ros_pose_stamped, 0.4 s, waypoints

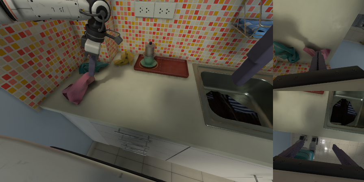R 318 -194 314, 0 0 -100, 0 -100 0, 128. L 461 325 127, -16 35 -92, -93 -38 2, 3. Base. Head 14 49. Camera 146 19 427, 64 16 -75, 25 -97 0
right_pose: {position: {x: 0.3184, y: -0.1943, z: 0.3145}, orientation: {x: -1.000, y: 0.001, z: 0.000, w: 0.000}}
right_gripper: {position: 0.1280}
left_pose: {position: {x: 0.4609, y: 0.3248, z: 0.1270}, orientation: {x: -0.812, y: 0.549, z: 0.168, w: 0.104}}
left_gripper: {position: 0.0027}
base: {forward: 0.0000, left: 0.0000, turn_left: 0.000}
head: {pan: 0.249, tilt: 0.852}

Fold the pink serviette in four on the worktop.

right_pose: {position: {x: 0.3183, y: -0.1944, z: 0.3146}, orientation: {x: -1.000, y: 0.001, z: 0.000, w: 0.001}}
left_pose: {position: {x: 0.4642, y: 0.2904, z: 0.1825}, orientation: {x: -0.733, y: 0.662, z: 0.122, w: 0.094}}
left_gripper: {position: 0.0035}
base: {forward: 0.0000, left: -0.0001, turn_left: 0.000}
head: {pan: 0.248, tilt: 0.851}
